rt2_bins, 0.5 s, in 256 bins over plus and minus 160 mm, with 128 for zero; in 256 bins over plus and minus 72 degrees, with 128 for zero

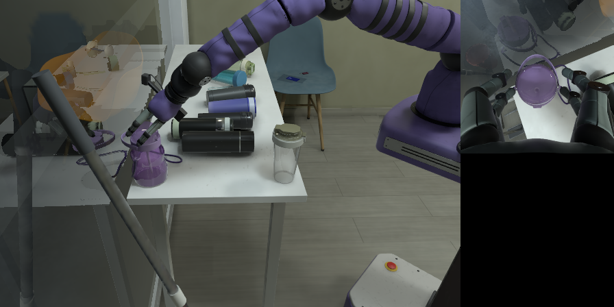R 633 559 167, 60 26 -75, 40 -92 0, 81, tips 18 -49 147, 18 48 147, -18 49 147, -18 -48 147. Camera -112 1018 651, 57 -61 -56, -73 -69 0

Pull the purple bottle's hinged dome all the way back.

0 128 128 128 128 128 128 158 128 142 128 128 113 128 128 114 128 128 135 128
